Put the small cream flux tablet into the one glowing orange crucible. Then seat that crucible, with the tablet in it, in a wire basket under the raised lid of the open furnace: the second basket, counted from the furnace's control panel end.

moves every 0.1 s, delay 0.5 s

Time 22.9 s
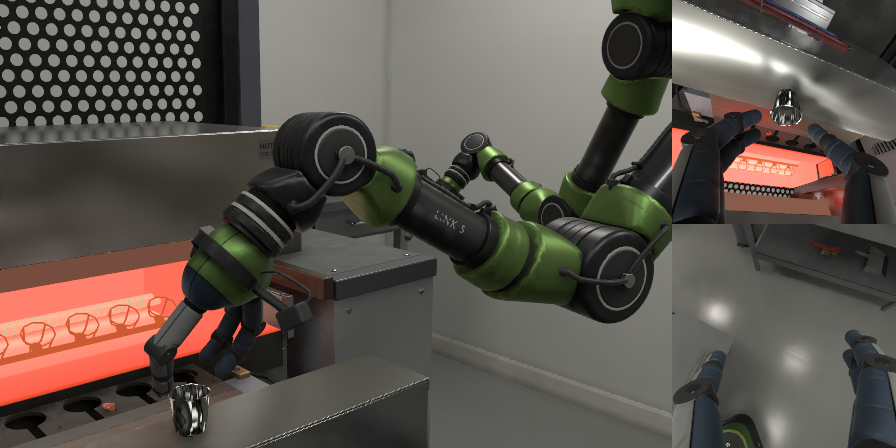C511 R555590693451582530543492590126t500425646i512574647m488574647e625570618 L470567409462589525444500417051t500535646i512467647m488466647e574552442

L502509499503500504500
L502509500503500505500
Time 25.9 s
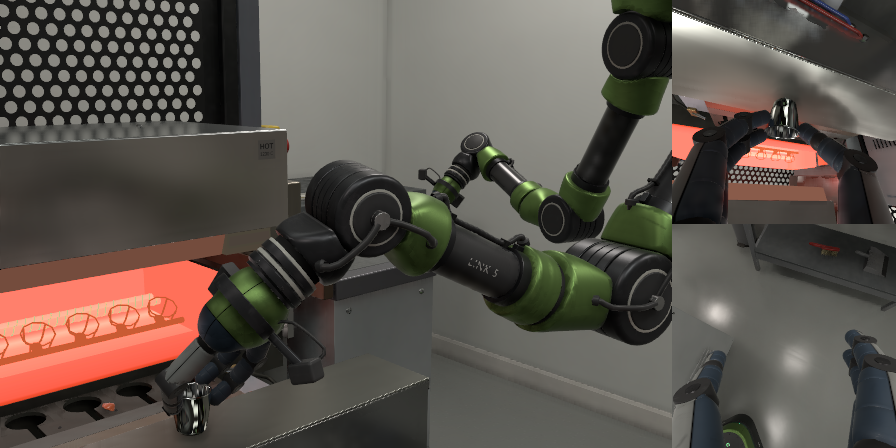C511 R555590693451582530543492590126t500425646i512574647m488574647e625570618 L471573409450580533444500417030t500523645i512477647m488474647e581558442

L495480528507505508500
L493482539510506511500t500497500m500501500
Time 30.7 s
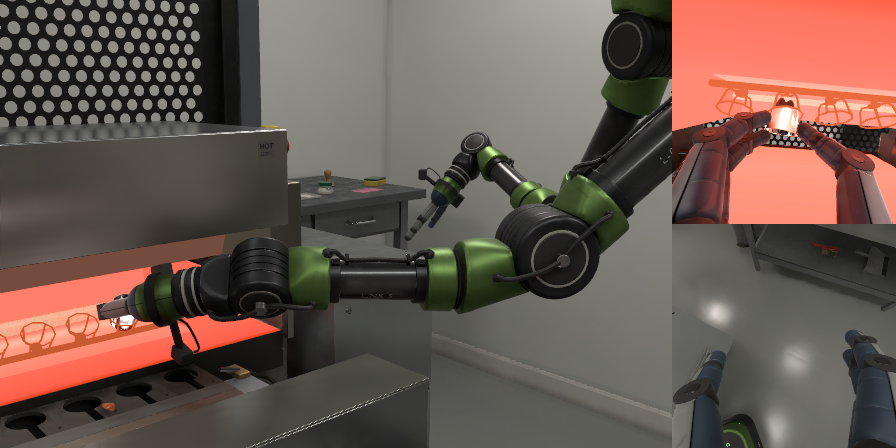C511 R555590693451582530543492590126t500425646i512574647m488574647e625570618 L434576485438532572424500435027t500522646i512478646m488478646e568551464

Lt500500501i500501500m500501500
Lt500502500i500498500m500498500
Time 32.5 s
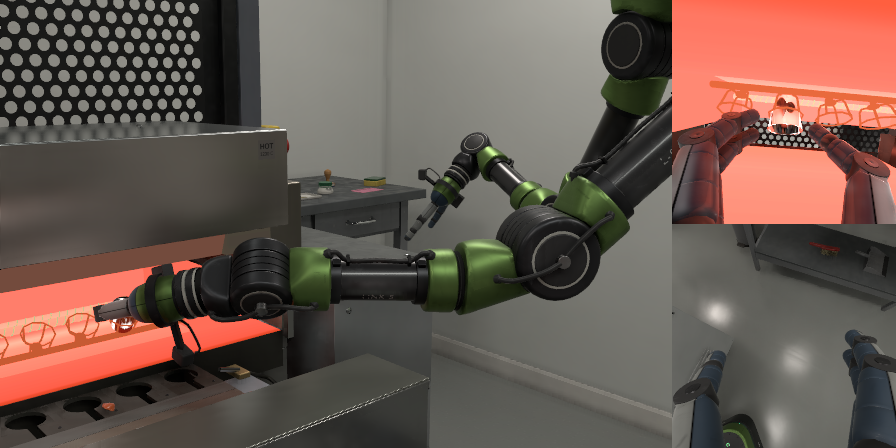C511 R555590693451582530543492590126t500425646i512574647m488574647e625570618 L434576484438532572424500435054t500536645i512465647m488465647e568552463

L534483462497500497500
L536480459495500496500
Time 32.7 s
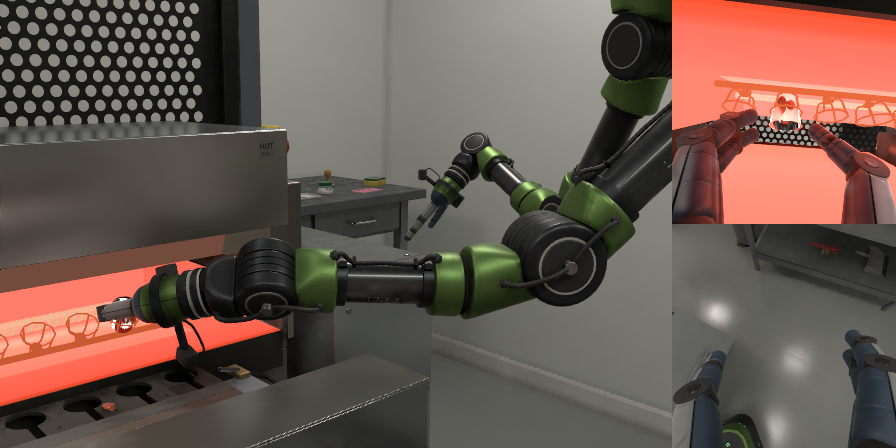C511 R555590693451582530543492590126t500425646i512574647m488574647e625570618 L436575482438531572424500435054t500536645i512463647m488465647e570554463

L537475458493501494500
L536473459492501493500
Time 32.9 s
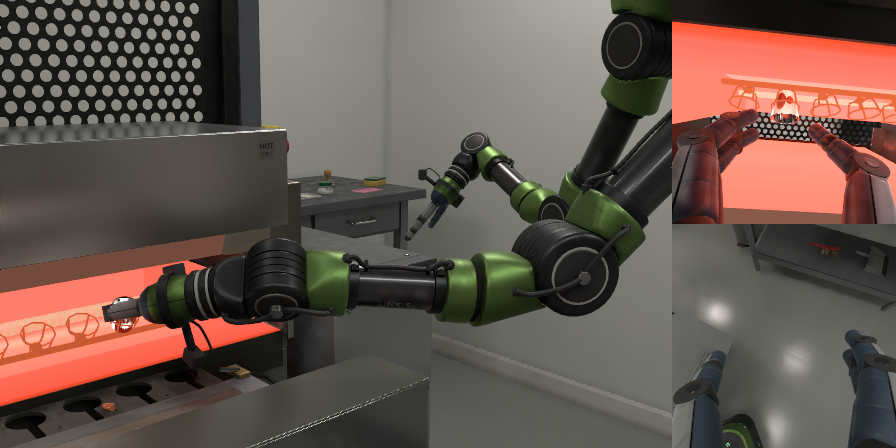C511 R555590693451582530543492590126t500425646i512574647m488574647e625570618 L439574478437530572424500434054t500536645i512464647m488465647e574557461

L534473462491501492500
L528476468492500493500
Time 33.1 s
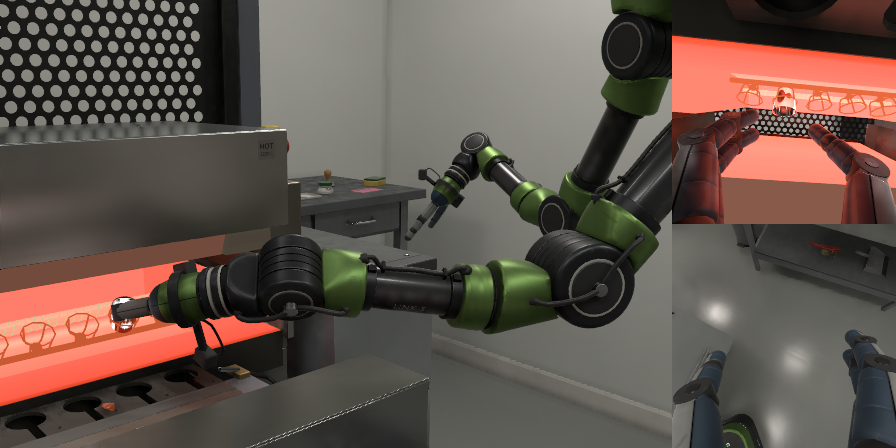C511 R555590693451582530543492590126t500425646i512574647m488574647e625570618 L444571473437531572425500434054t500536645i512464647m488465647e578560459

L521481476494500494500
L513488485
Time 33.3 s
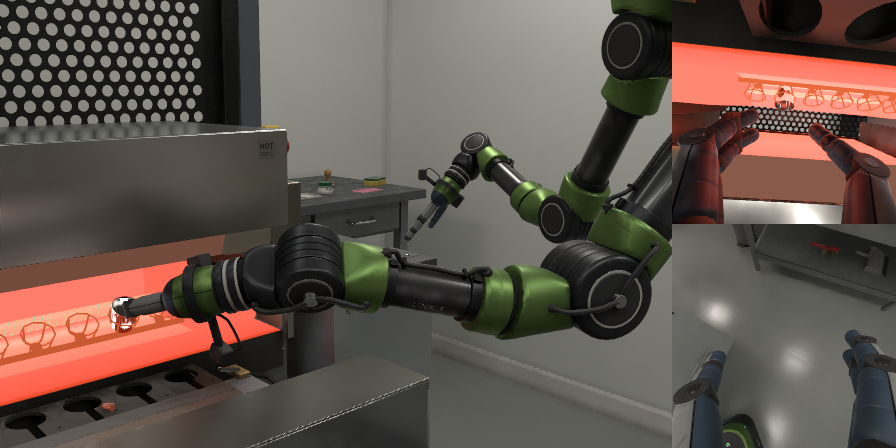C511 R555590693451582530543492590126t500425646i512574647m488574647e625570618 L450568466438534571425500434054t500536645i512465647m488465647e582562457

hold
hold
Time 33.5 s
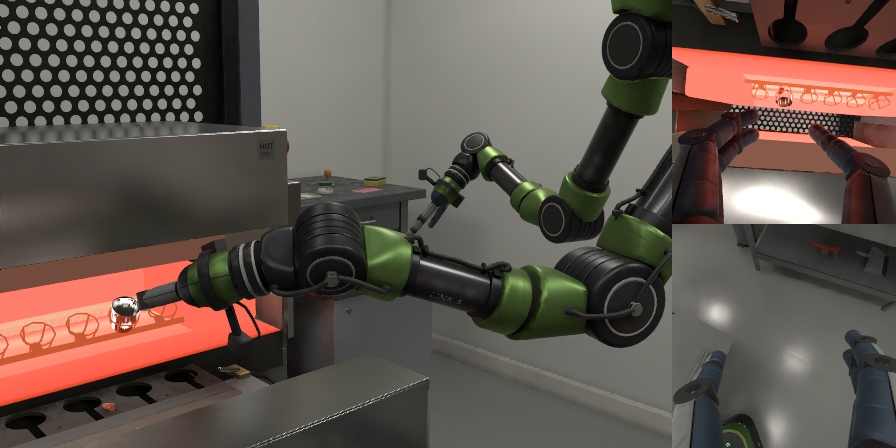C511 R555590693451582530543492590126t500425646i512574647m488574647e625570618 L456564459440540569425500434054t500536645i512465647m488465647e584564455

hold
hold
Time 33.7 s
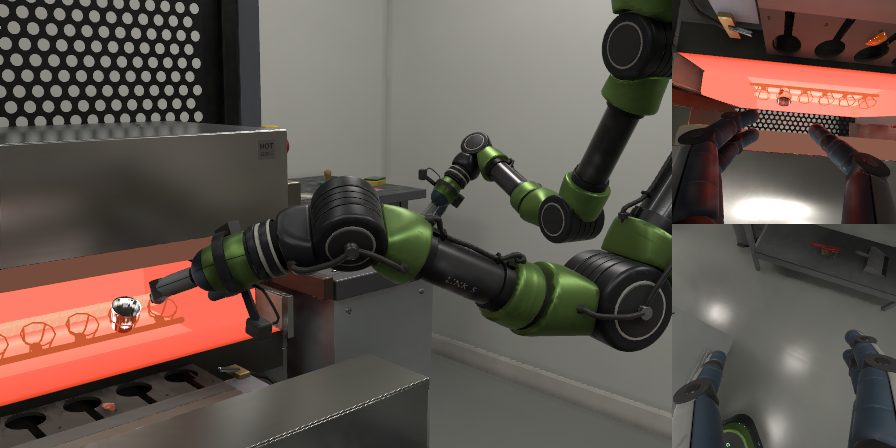C511 R555590693451582530543492590126t500425646i512574647m488574647e625570618 L462560453441546567425500434054t500536645i512465647m488465647e585564453

hold
L501499499499500500500
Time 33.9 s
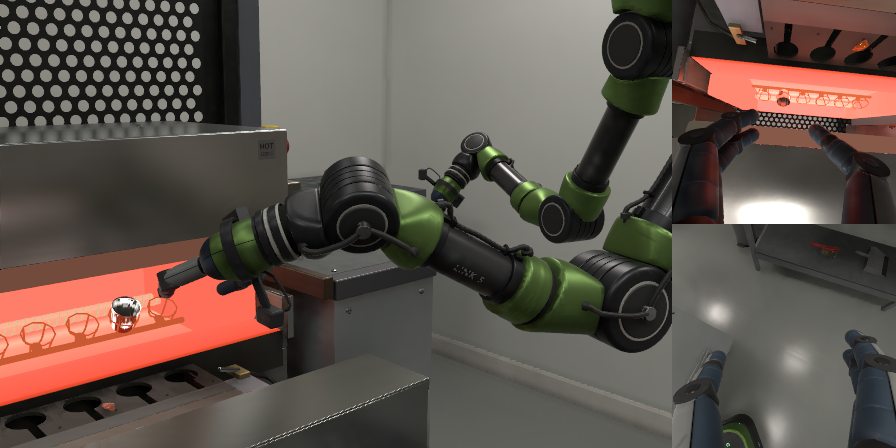C511 R555590693451582530543492590126t500425646i512574647m488574647e625570618 L464558450443549566425500434054t500536645i512465647m488465647e585563452

hold
hold
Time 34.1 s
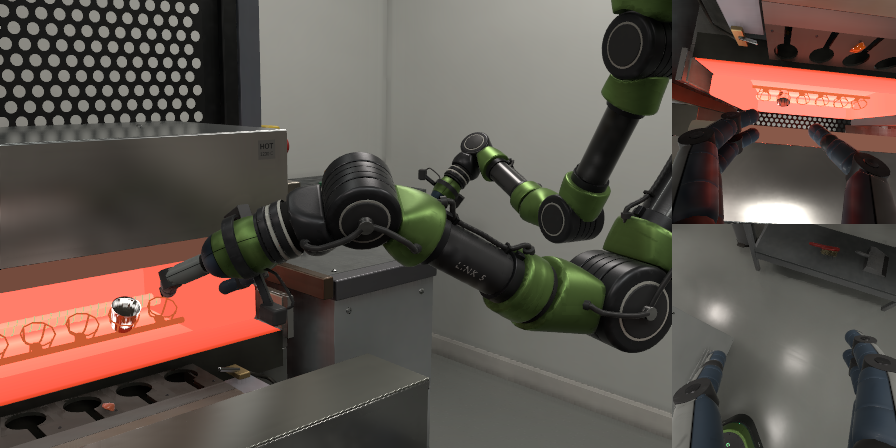C511 R555590693451582530543492590126t500425646i512574647m488574647e625570618 L465557449443549566425500434054t500536645i512465647m488465647e585563451

L501499500
hold
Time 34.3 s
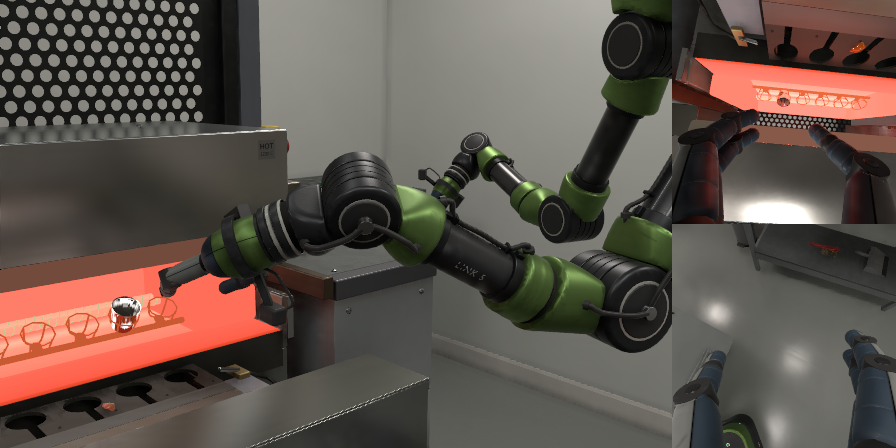C511 R555590693451582530543492590126t500425646i512574647m488574647e625570618 L465557449443549566425500434054t500536645i512465647m488465647e585563451

hold
hold
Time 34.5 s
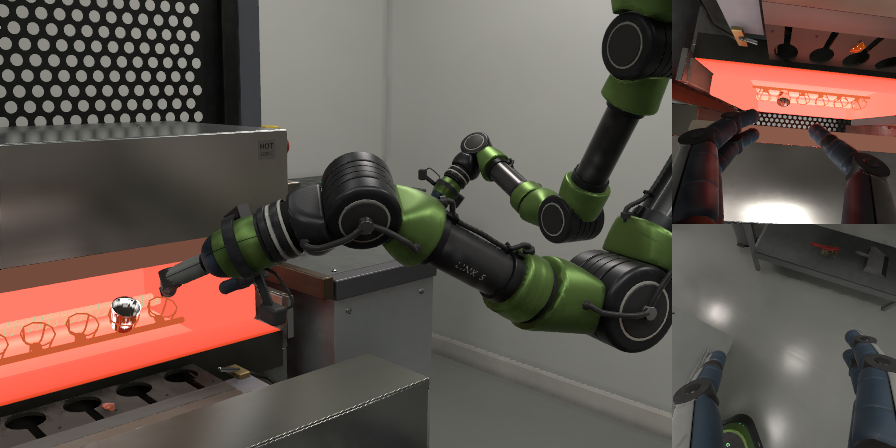C511 R555590693451582530543492590126t500425646i512574647m488574647e625570618 L465557449443550566425500434054t500536645i512465647m488465647e585563451

hold
hold
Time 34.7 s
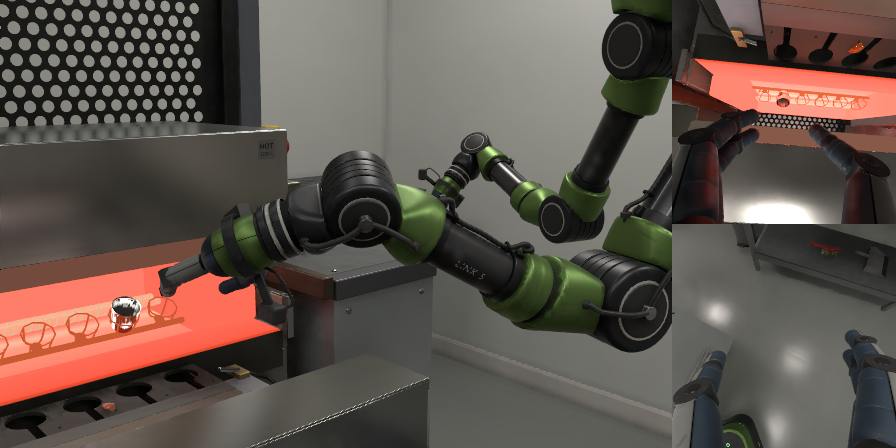C511 R555590693451582530543492590126t500425646i512574647m488574647e625570618 L465557449443550565425500434054t500536645i512465647m488465647e585563451

hold
hold
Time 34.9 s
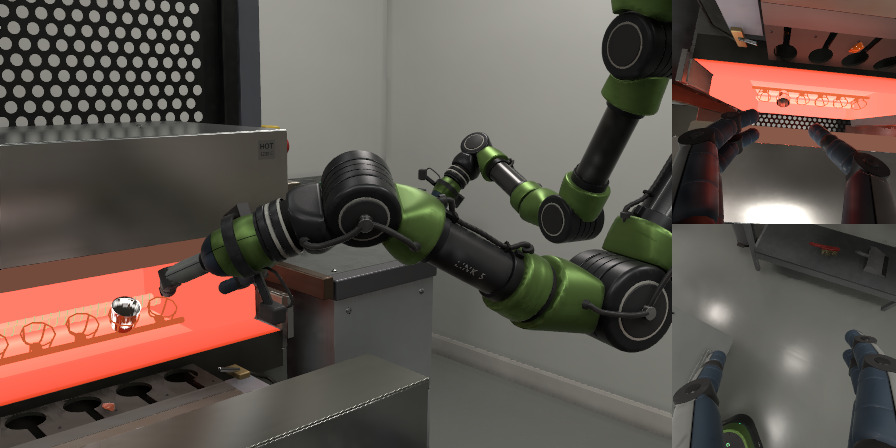C511 R555590693451582530543492590126t500425646i512574647m488574647e625570618 L465557449443550565425500434054t500536645i512465647m488465647e585563451

hold
hold
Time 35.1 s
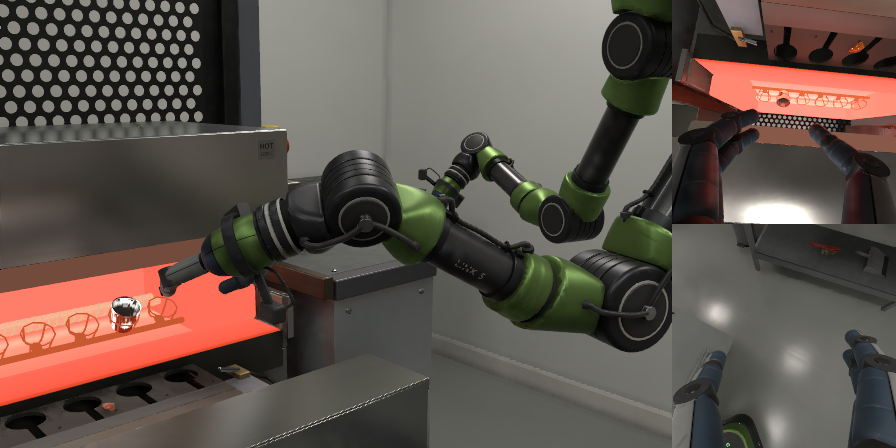C511 R555590693451582530543492590126t500425646i512574647m488574647e625570618 L465557449443550565425500434054t500536645i512465647m488465647e585563451

hold
hold
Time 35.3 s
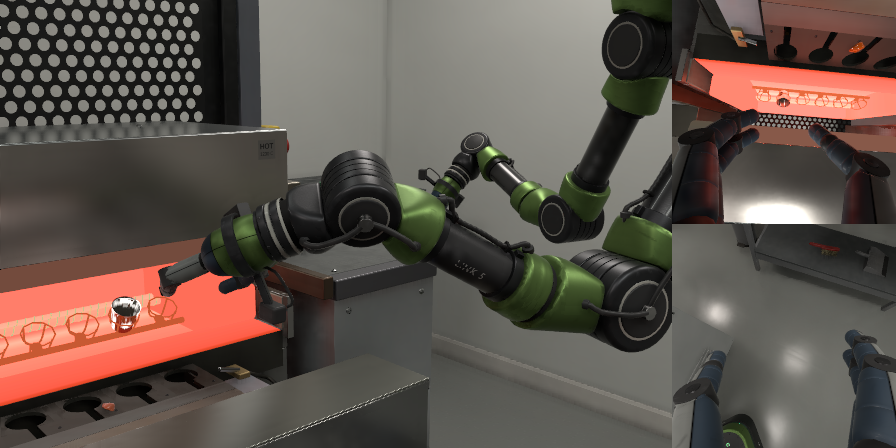C511 R555590693451582530543492590126t500425646i512574647m488574647e625570618 L465557449443550565425500434054t500536645i512465647m488465647e585563451

done
